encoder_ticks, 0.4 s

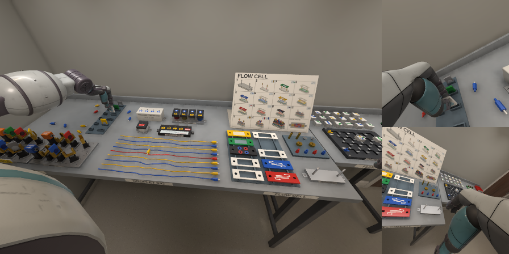R joints 77 54 -36 131 -128 100 -127, 629 -229 222, 0 0 -100, 100 0 0, 119, tips 21 -14 152, 30 130 154, 6 130 155. L joints -45 78 62 87 62 -45 38, 538 899 74, 7 6 -100, -76 -64 -9, 0, tips 22 -47 153, 25 -68 155, 9 -54 83. Torso joints 453. Base. Head 36 40. Camera 199 50 560, 62 45 -64, 59 -81 0
2921,2662,1639,3537,592,3184,607,119,21,-14,152,30,130,154,6,130,155,1537,2933,2758,3036,2750,1539,2479,0,22,-47,153,25,-68,155,9,-54,83,453,0,0,2048,2457,2504

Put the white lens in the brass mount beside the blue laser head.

2920,2662,1638,3536,591,3183,607,119,21,-14,152,30,130,154,6,130,155,1544,2854,2859,3168,2631,1330,2653,0,23,-54,150,26,-61,152,9,-55,79,454,0,0,2048,2457,2504
